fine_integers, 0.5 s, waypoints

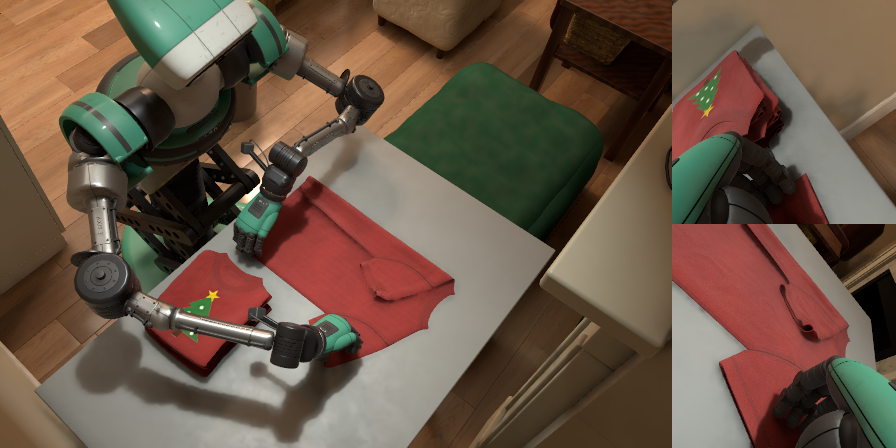R 648 -186 796, 16 1 -99, 4 100 2, 27, tips 15 26 124, 21 68 125, 4 67 125, -12 68 122, -28 70 109. L 350 -87 796, 0 0 -100, 4 100 0, 25, tips 15 -27 124, 21 -67 126, 4 -67 126, -13 -68 121, -28 -69 109. Base. Camera 897 -595 1952, -31 47 -83, 79 61 5
64797,-18562,79647,599,29814,208,2657,1525,2578,12422,2134,6762,12513,390,6708,12502,-1245,6773,12178,-2779,6989,10926,35005,-8713,79624,650,31385,-13,2521,1524,-2664,12426,2106,-6717,12551,431,-6655,12555,-1252,-6774,12135,-2767,-6906,10929,0,0,0

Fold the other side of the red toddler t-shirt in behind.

64855,-18611,79170,598,29822,197,2553,1524,2680,12421,2008,6736,12602,392,6702,12505,-1235,6763,12208,-2762,6935,10908,34984,-8746,79251,649,31388,0,2515,1516,-2673,12426,2105,-6735,12504,429,-6653,12560,-1273,-6771,12105,-2742,-6935,10913,-14,0,0
